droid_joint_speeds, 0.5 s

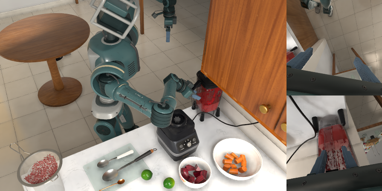R joints 91 40 -104 126 -145 63 -100, 475 -59 154, 68 29 -68, -40 92 1, 40. L joints -9 121 35 125 129 -90 47, 309 279 325, 0 0 -100, 0 100 0, 110. Torso joints 489. Base. Camera 318 -1202 1165, -9 74 -67, 100 9 -3

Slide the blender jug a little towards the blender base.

[0.00, -0.01, 0.00, -0.01, 0.00, 0.02, 0.01, 1.00, 0.00, 0.00, 0.00, 0.00, 0.00, 0.00, 0.00, 0.00, 0.000, 0.000, 0.000, 0.000]
